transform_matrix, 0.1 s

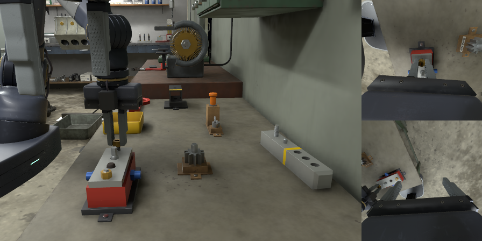R 530 -251 273, 0 0 -100, 0 -100 0, 110. L 428 32 89, 0 1 -100, 99 15 0, 16. Camera 722 -527 313, -25 93 -28, 97 26 -1
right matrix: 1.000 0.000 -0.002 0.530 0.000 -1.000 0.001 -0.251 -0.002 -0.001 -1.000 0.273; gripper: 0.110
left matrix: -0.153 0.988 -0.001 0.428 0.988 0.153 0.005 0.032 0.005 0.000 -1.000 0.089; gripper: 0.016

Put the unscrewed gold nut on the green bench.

right matrix: 1.000 0.000 -0.001 0.530 0.000 -1.000 0.001 -0.252 -0.001 -0.001 -1.000 0.273
left matrix: -0.049 0.999 -0.001 0.426 0.999 0.049 0.006 0.031 0.006 -0.001 -1.000 0.102; gripper: 0.000
